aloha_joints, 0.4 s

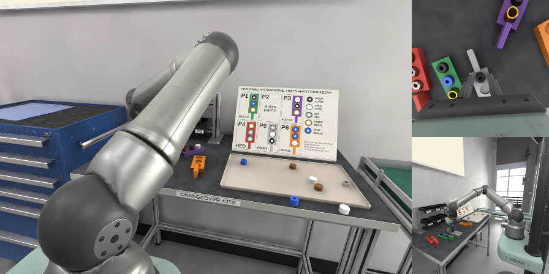R joints 25 55 70 106 -70 64 -93, 538 185 32, 17 -5 -98, -25 -97 1, 33. Torso joints 482. Base. Camera -149 -199 385, 91 22 -35, 24 -97 1
[0.429, 0.962, 1.216, 1.851, -1.215, 1.114, -1.623, 0.30, 0.482, 0.000, 0.000, 0.000]

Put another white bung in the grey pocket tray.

[0.454, 0.932, 1.245, 1.849, -1.178, 1.132, -1.652, 0.30, 0.482, 0.000, 0.000, 0.000]
